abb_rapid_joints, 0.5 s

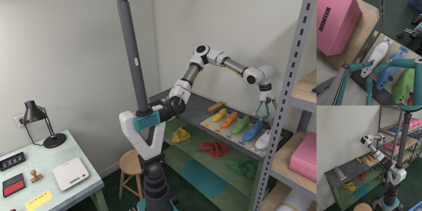R joints 153 48 41 116 62 61 -10, -246 -641 126, -29 -6 -96, 93 20 -29, 8, tips 0 0 200, 13 8 146, -14 8 146. Torso joints 238. Base. Camera -764 304 813, 78 -39 -49, -49 -87 -9
MoveAbsJ [153.5,48.3,40.8,116.4,62.0,60.8,-9.7], vmax, fine, tool0;
g_MoveTo 8.4;
Set_thumb [0.0,0.0,199.6];
Set_index [13.4,7.7,145.8];
Set_middle [-14.1,8.1,146.2];
Set_torso [237.6];
Set_base [0.0,0.0,0.0];

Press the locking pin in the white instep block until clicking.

MoveAbsJ [152.3,50.0,45.0,118.9,66.8,57.9,-12.1], vmax, fine, tool0;
g_MoveTo 8.0;
Set_thumb [0.0,0.2,199.4];
Set_index [13.3,8.1,145.6];
Set_middle [-14.2,8.2,146.1];
Set_base [0.0,-0.1,0.0];
